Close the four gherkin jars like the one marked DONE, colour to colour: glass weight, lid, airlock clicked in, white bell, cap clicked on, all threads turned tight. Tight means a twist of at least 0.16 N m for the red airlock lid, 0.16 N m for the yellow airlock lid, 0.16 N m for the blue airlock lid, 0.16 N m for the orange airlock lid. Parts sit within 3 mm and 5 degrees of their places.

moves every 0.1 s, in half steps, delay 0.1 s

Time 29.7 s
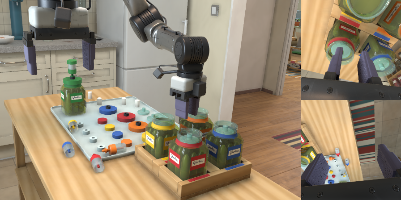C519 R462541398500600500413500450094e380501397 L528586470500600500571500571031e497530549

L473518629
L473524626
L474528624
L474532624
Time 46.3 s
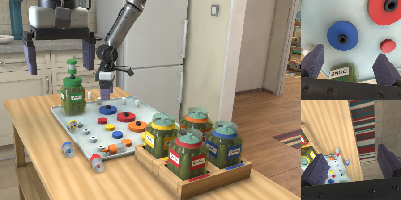C519 R461541398500600500413500450094e380500398 L457618588500600500500500400094e487499602

hold
hold
L501500499
L500504500
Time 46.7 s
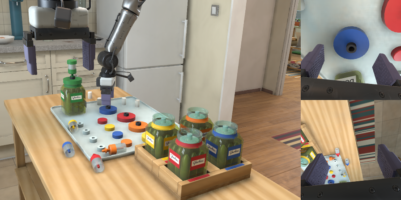C519 R462541398500600500413500450094e380500398 L457621591500600500500500400094e486500602

L500524500
L501544499
L500552497
L501546499500500500478
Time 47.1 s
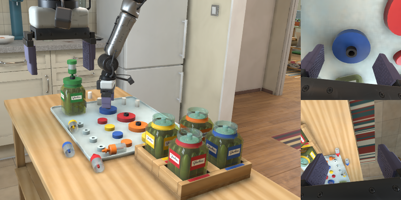C519 R461541398500600500413500450094e380500398 L457629590500600500500500400094e481505600

L501528501
L503512500
L501504501
hold
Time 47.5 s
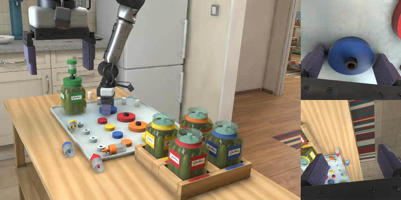C519 R462541398500600500413500450094e380500398 L457633591500600500500500400086e479509598

hold
hold
hold
L500498500500500500493
L500498500500500500504
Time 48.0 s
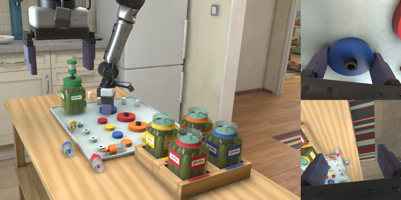C519 R462541398500600500413500450094e380500398 L457633591500600500500500400077e479509598

L500500500
hold
L501494499
L503466497500498500500
L509434492500492500500
